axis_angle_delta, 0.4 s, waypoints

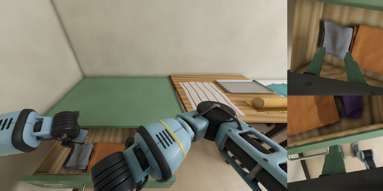R 296 62 879, 23 1 -97, 1 -100 -1, 0. L 434 338 843, 16 32 -94, -1 -95 -32, 40. Base. Head 0 38. Camera 201 0 1321, 79 0 -62, 0 -100 0

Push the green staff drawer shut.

right position: -2.5 1.0 -6.2; rotation: -0.99 0.06 -0.08 0.7
left position: 0.1 0.4 6.8; rotation: -1.00 0.05 0.04 16.0
